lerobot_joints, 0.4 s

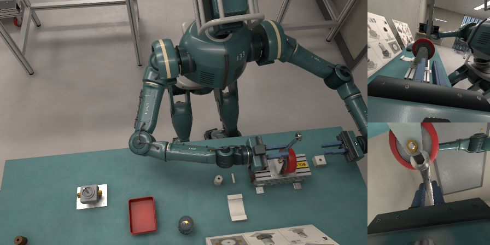R joints 69 28 -73 99 -45 18 122, 481 111 252, 13 99 1, -99 13 5, 18. L joints 62 56 -67 54 -12 101 -100, 490 307 177, -12 -99 3, -99 12 -2, 17. Torso joints 330. Base. Camera 778 -345 1204, -45 14 -88, 25 97 2
{"right_j1.pos": 68.7, "right_j2.pos": 28.3, "right_j3.pos": -72.6, "right_j4.pos": 98.7, "right_j5.pos": -45.4, "right_j6.pos": 18.4, "right_j7.pos": 122.1, "right_grip.pos": 16, "left_j1.pos": 62.4, "left_j2.pos": 55.8, "left_j3.pos": -67.2, "left_j4.pos": 54.2, "left_j5.pos": -12.3, "left_j6.pos": 100.6, "left_j7.pos": -100.2, "left_grip.pos": 16, "t1.pos": 330.3, "forward.pos": 0.0, "left.pos": 0.0, "turn_left.pos": 0.0}

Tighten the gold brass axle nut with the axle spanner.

{"right_j1.pos": 68.0, "right_j2.pos": 28.2, "right_j3.pos": -72.4, "right_j4.pos": 98.3, "right_j5.pos": -45.6, "right_j6.pos": 18.8, "right_j7.pos": 121.2, "right_grip.pos": 0, "left_j1.pos": 62.4, "left_j2.pos": 55.8, "left_j3.pos": -67.2, "left_j4.pos": 54.2, "left_j5.pos": -12.2, "left_j6.pos": 100.6, "left_j7.pos": -100.2, "left_grip.pos": 16, "t1.pos": 330.3, "forward.pos": 0.0, "left.pos": 0.0, "turn_left.pos": 0.0}
